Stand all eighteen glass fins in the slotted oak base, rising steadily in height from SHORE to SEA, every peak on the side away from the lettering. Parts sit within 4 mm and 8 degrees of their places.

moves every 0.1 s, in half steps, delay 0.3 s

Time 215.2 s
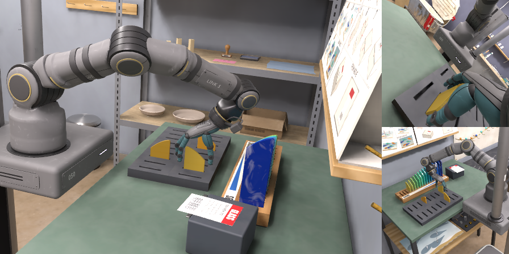C520 R511612495499600500401499512069t513498605i518580606m503580605e470539466

Rt500503500i500496500m500495500
Rt500508500i500491500m500490500
Rt500510500i500490500m500489500
Rt500510500i500491500m500498500
R500500500t500502500i500501500
Rt500508500i500500499m500496499
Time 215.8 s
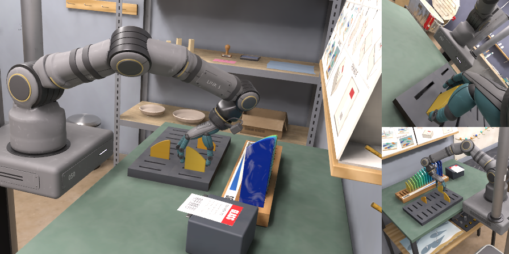C520 R511613495499600500401499512053t513506605i517571606m503571605e470539466

Rt500513499i500496500m500492499
Ri500495500
Rt500515498i500493499m501489498
Rt499515498i500494499m501487498
Rt499516498i500495499m501486498
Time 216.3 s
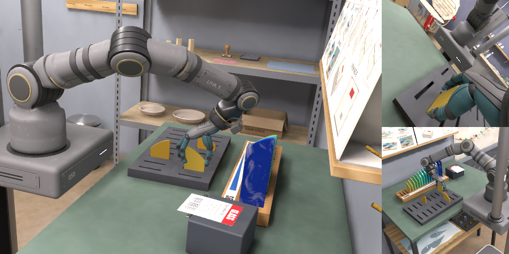C520 R511613495500600500401500512047t514509605i517565605m503572605e470539466

hold
hold
R499490498
R499480498
R499470498
R500464497500502500500
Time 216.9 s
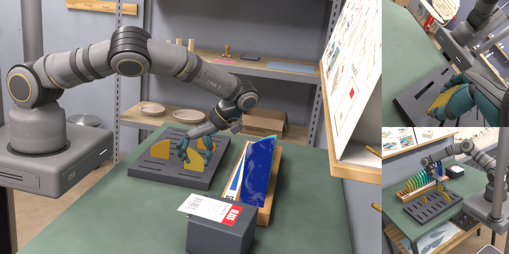C520 R511613495499600500401499512042t514510605i517557604m503573606e470539466

R501456492500508500500
R502450486500516500500
R504450478500528500500
R505454469500538500500
R507458465500544500500
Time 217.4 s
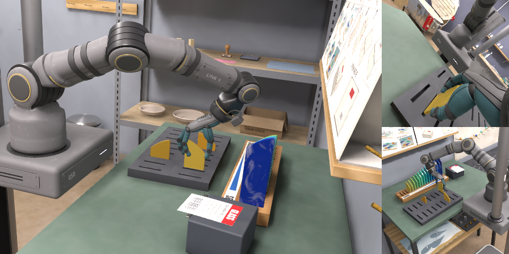C520 R511607495500600500401500514042t514510605i517557604m503573606e469537466

R506462464500546500500
R506462464500546500500
R506462464500546500500
R509460464500546500500
R509460464501546502500
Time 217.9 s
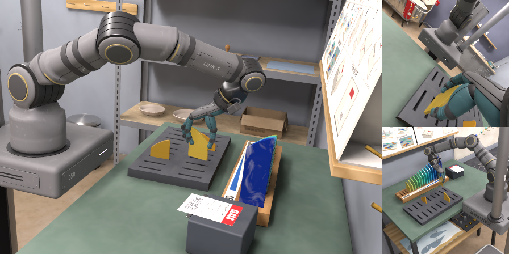C520 R512597489500600500407500537042t513510605i517557604m504573606e465532461

R509460461501546502500
R509462461500546500500
R509460461500546500500
R510460463500546500500
R510458463502546499500
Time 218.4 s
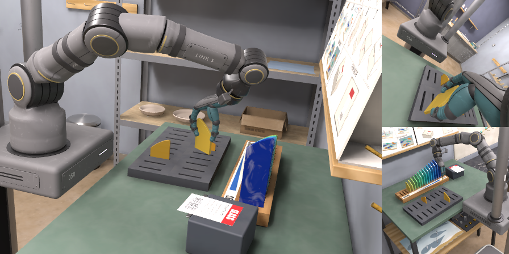C520 R514588481499600500428499570042t514510605i517557604m504573606e459528456

R510460463502546499500
R509460461500546500500
R509460461501546502500
R512460462501546502500
R512460462500546500500t498515498m500485498
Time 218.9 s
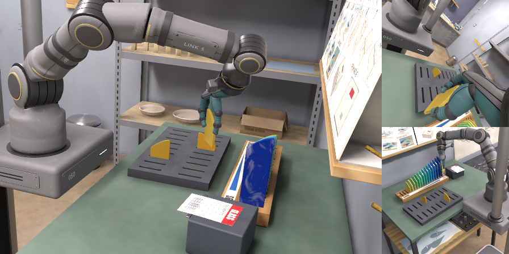C520 R517579473500600500457500590042t514510605i517557604m504573606e453524453

R512458462500546500500
R510458463502546499500
R510458463502546499500
R509460461500546500500
R510460463500548500500
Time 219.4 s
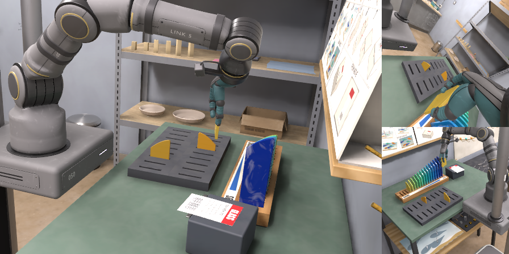C520 R519572465499600501488499599042t513510605i517557604m503573606e448520451

R512458462500546500500
R512458462500546500500
R512458462500546500500
R510460463500546500500
R510460463499546498500
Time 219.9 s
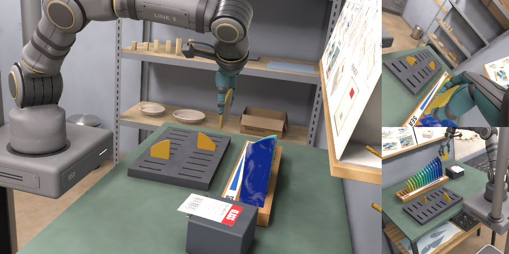C520 R522562456500600501528499596042t513511605i517557604m503573606e443516452

R510460463499546498500
R510460463500546500500
R510462466500542500500
R509468471502536499500
R506476478500526500500
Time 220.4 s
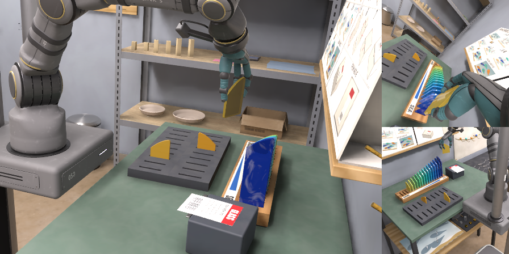C520 R524554449500600501557499582042t513511605i517557604m503573606e439513454

R506482484500518500500
R503488490499510498500
R503494493499506498500
hold
R500500497500502500500
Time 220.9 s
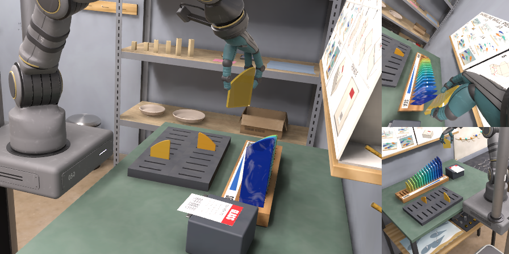C520 R527546442501600501578499563042t513511605i517557604m503573606e438511455

R500500500
hold
hold
hold
hold
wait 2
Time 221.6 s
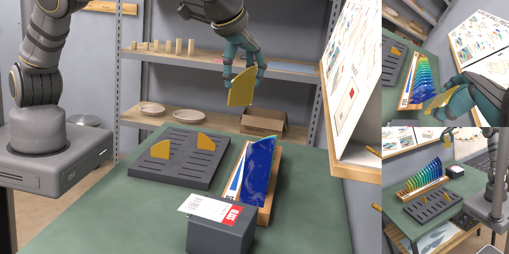C520 R527546442501600501580498560042t513511605i517557604m503573606e437511456

hold
B500502500
B498508500
B496517500
B494526500
Rt498515498m502484497 B492535501
B491542501
R501498504 B489549501
B488556500
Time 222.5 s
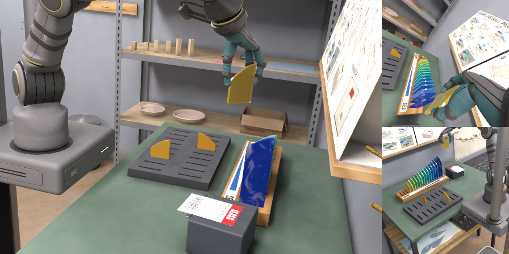C520 R527546446501600501580498560042t513511605i517557604m503573606e438511462

B486561500
B486565501
B485568501
Rt500515498m499485497 B485570501
B484570501
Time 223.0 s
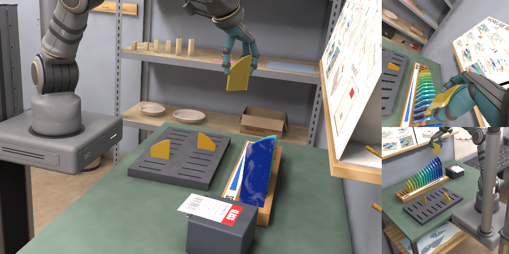C520 R529545472501600501580498560042t512510605i517557604m505573606e439511490

B485569501
B485567501
B486563500
B487559500
B488554501
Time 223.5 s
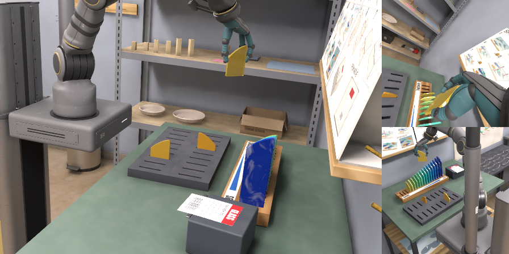C520 R531545514501600501579498561042t512510605i517557604m503573606e441511528

B489548501
B491540500
R499500496 B493532500
B495523501
B497514500
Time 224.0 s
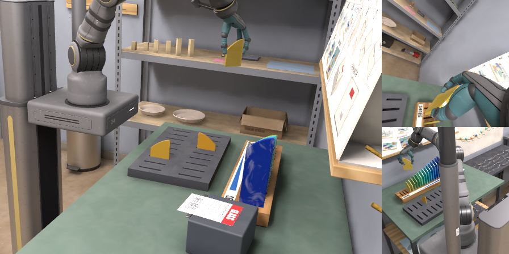C520 R533545546501600501579499561042t512510605i517557604m503573606e443511559

B500506500
B510501500
B521499500
B527499500
B521500500
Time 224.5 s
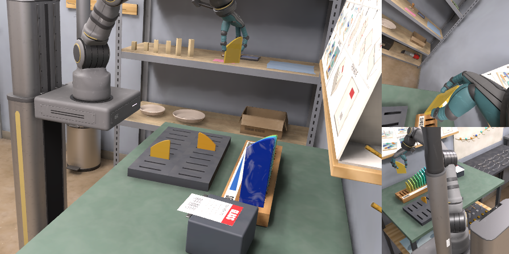C520 R533545557501600501579499561042t512510605i517557604m503573606e444511570

hold
R491494501500500500500t501515498
hold
hold
hold
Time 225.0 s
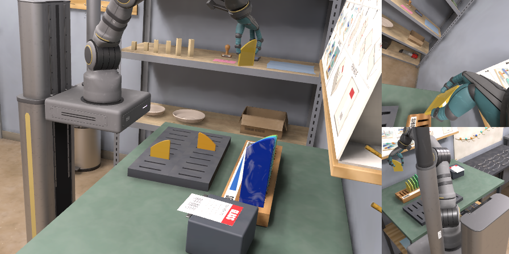C520 R544546554501600501579499561042t512510605i517557604m503573606e453511567

hold
R500500500
hold
hold
R504508495500504500500
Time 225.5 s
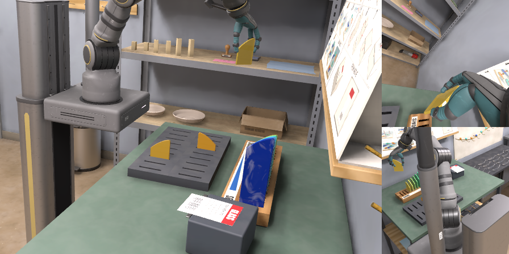C520 R542545554501600501579499561042t513510605i517557604m503573606e453511567

R507518490500508500500
R516540481500518500500
R525560473500526500500t498515498m501485497
R533580464500534500500
R538596458500540500500
R542604455499544498500
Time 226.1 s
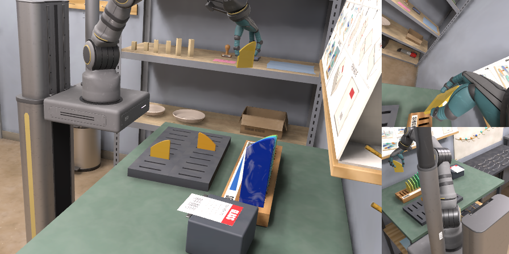C520 R544549553501600501582499557042t513510605i517557604m503573606e453511567

R543608454499546498500
R544608451499546498500
R544608451499546498500
R543608454499546498500
R542606455499544498500
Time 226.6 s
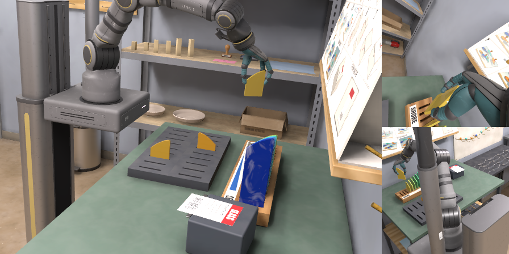C520 R551567545501600501594499534042t513511605i517557604m503573606e457514564

R538596460499538498500
R530582466497532500500
R521560478497522500500
R511544487499512498500
R505526494499506498500
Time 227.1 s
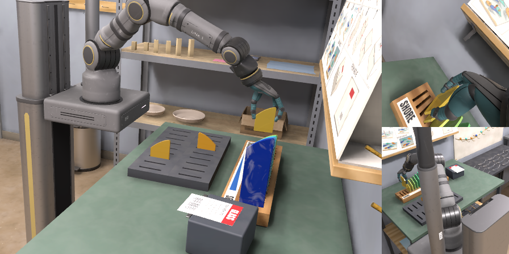C520 R562593534501600501600499497042t513511605i517557604m503573606e467523562

R502514499
hold
hold
hold
hold
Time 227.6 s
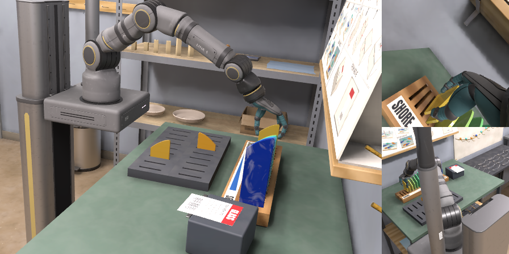C520 R565603531502600500599498487042t513511605i517557604m503573606e471528562

R499502498
R499506498
R499510498
R500510500
R500510500
R500512500
R500512500
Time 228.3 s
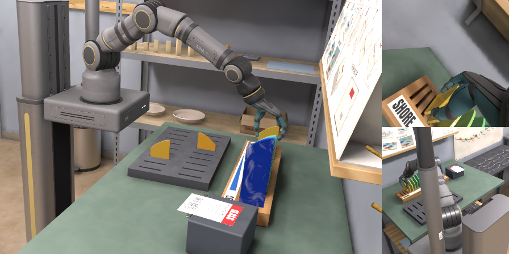C520 R564604531502600499599498487042t513511605i517557604m503573606e471528562

R500512500
R500512500
R500512500
R499512498
R499510498
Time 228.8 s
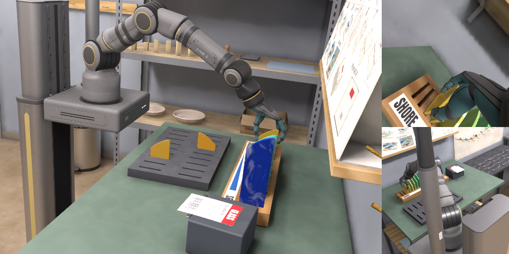C520 R565607531502600499599498487042t513511605i517557604m503573606e472529561

R500510500
R500510500
R500510500
hold
hold
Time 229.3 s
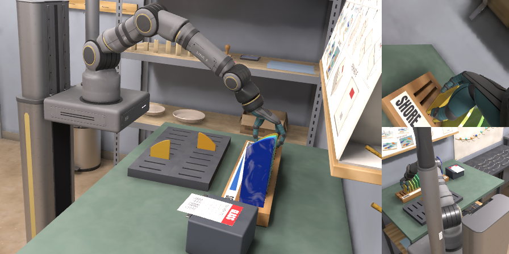C520 R564610531502600500599498487042t513511605i517557604m503573606e472531561

hold
Rt499507500m501492499
Rt500499500m500499500
Ri500501500m500501500
Rt500499500i500502500m500502500
Rt500498500i500503500m500502500
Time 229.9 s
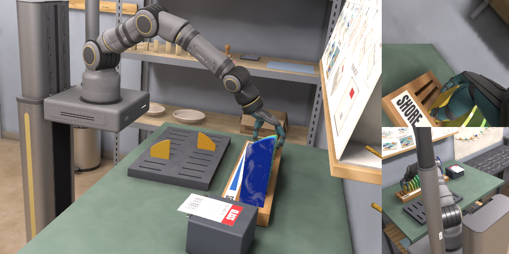C520 R565611531502600499599498487042t513510605i517557604m503573606e472531560

Rt500497500i500504500m500502500
Rt500493500i500514501m500507500
Rt500492499i500517501m500508499
Ri500514500m500504499
Rt500497500i500507500m500500499
R502494499t500495500i500507500m500502500
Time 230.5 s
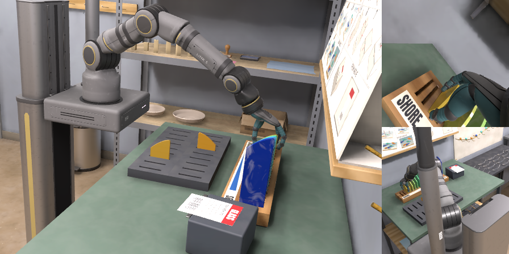C520 R564611531502600499599498487053t513505605i517564605m503578606e472531560

R504486499m500501500
R504470499500498500500
R500448500
R489434498
R472430495500498500500
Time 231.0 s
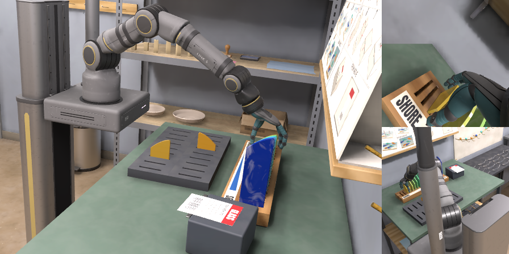C520 R565610531502600500599498487073t513497604i518582605m503583605e472531560

R450444492
R422464487
R400484483
R382498479
R372508476
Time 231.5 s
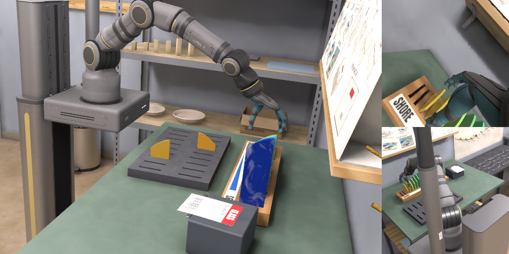C520 R562599530502600499599498488074t513496604i518582605m503583605e467524562

R367512472502500503500
R367514470
R367514470
R367514470
R366516471
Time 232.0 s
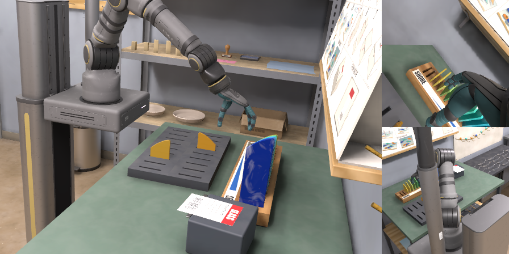C520 R539597526502600499599498488074t513496604i518582605m503583605e449513561

R369516471502498503500
R374514472
R386514476
R406512479
R432512485
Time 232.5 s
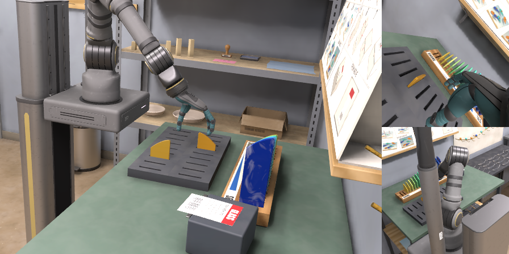C520 R506600518501600500599499488074t513496604i518582605m503583605e432509561

R459510490
R479508495
hold
hold
hold
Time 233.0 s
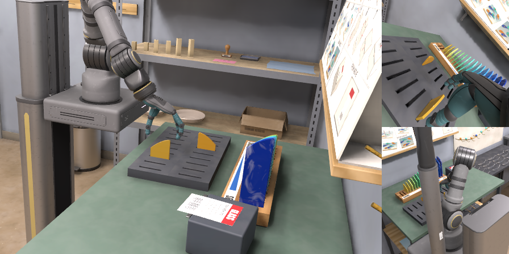C520 R487603514500600500599500489074t513496604i518582605m503583605e424508563

R500508500498502501500
R500518500
R501536502
R503546500
R503548500
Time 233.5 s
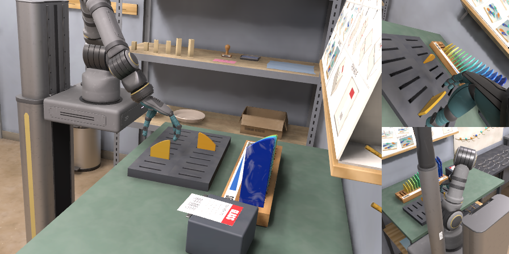C520 R486604513500600500599500489074t513496604i518582605m503583605e424508562

R502540499t500504500i500497500m500497500
R500526500t500506500i500495500m500495500
R500514500i500495500m500495500
R500506500t500503500i500498500m500498500
Rt500509500i500494500m500496500
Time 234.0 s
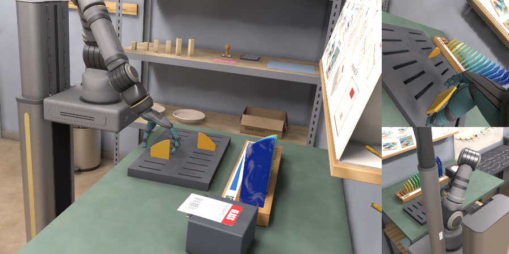C520 R486613513500600500599500488071t513498604i518580605m503581605e422512556

Rt500501500i500499500m500498500
Rt500502500i500498500m500497500
Rt500504500i500494500m500493500
Rt500507500i500489500m500488500
Rt500504500i500495500m500493500
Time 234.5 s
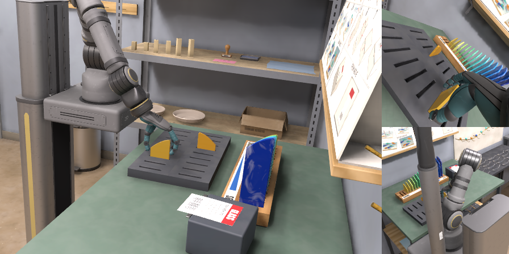C520 R486614513500600500599500488058t513505605i517575605m503576605e422513555

Rt500499500i500495500m500501500
Rt500506500i500498500m500498500
Rt500513499i500494499m500495499
Rt501518498i500492499m501493499
Rt500515498m501492499
Rt500515498i500494499m501487498
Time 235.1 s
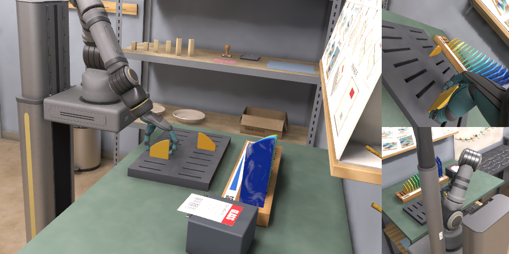C520 R486614513500600500599500488050t513507605i517566605m503573606e422513555

Ri500495499m500486498
Rt499515498m500485498
hold
hold
R503492500
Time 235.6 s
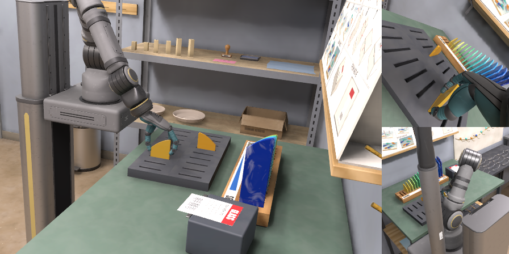C520 R486614513500600500599500488041t514512604i517555604m503574606e422513555

R503482500
R503470500
R503466500
R515464504
R534466510
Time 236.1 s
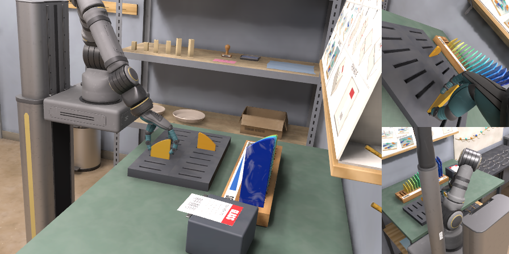C520 R486613513500600500599500488040t513512605i517554604m503574606e422512556

R566470519
R591478528
R613482534
R624484539
R628482541499500498500
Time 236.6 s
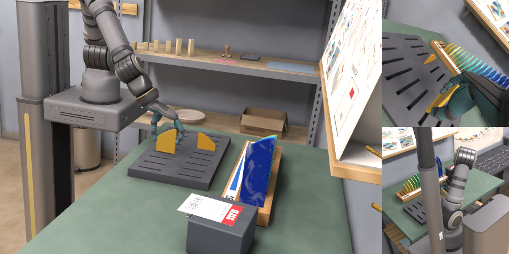C520 R491606515500600500599500488040t513512605i517554604m503574606e426509561

R629484543
R628486544
R627492549499498498500
R623498555
R622502557
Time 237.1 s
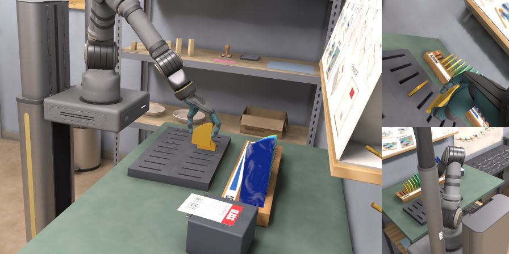C520 R517602524500600500599500488040t513512605i517554604m503574606e439510561

R622506550
R620508537499502498500
R609510515
R594510497499504498500
R568510485
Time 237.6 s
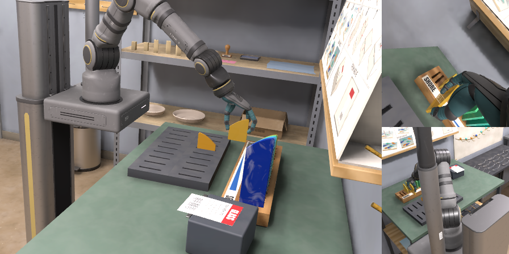C520 R545602536500600500599500489040t513512605i517554604m503574606e457515564

R547508483
R525506487t498515498m502486498
R513504491
R504504495
hold
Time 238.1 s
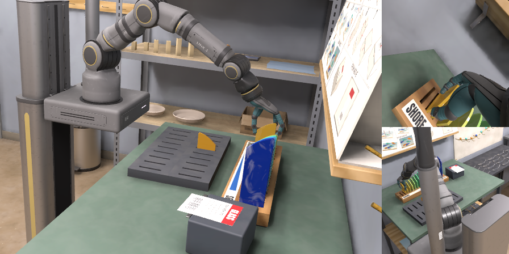C520 R564604537500600499599500487040t513512605i517554604m503574606e472526566

hold
hold
hold
R500500500499502498500
R498506501
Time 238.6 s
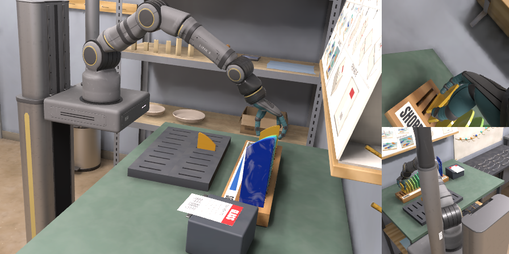C520 R566605536500600499599499487040t512512605i517554604m504574606e473528565

R498510501500504497500t501515498
R498510501
R498510501
R498512501500502500500
R500512500
R500512500
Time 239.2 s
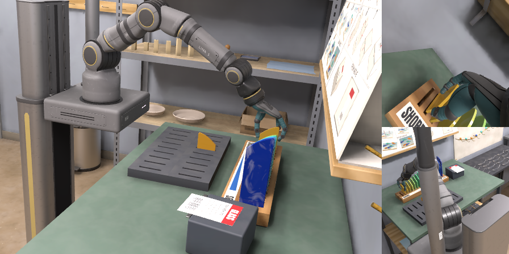C520 R566607536502600499599498485040t513512605i517554604m504574606e473527565

R500512500
R500512500
R500510500
R500510500
R500510500
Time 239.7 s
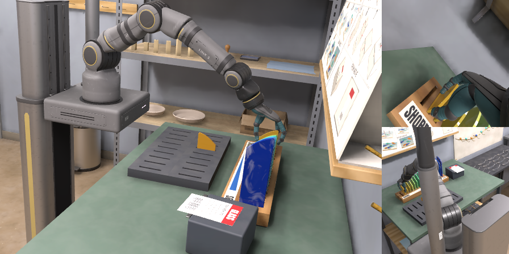C520 R566609536502600499599498484040t513512605i517554604m504574606e474528565

R500512500
R500510500
hold
hold
R500502500
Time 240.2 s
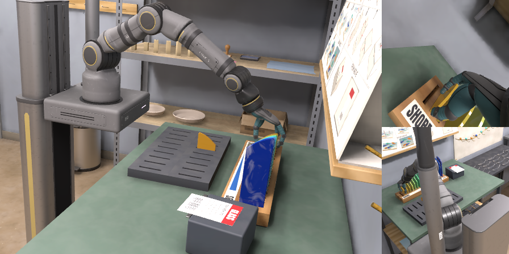C520 R566612536502600499599498485040t513512605i517554604m504574606e474530565

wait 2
Rt501508499m499492499
Rt500501500m500499500
Rt500499500i500501500m500501500
Rt500499500i500502500m501501500
Rt500498500i500503500m500502500
Rt500497500i500503500m500502500
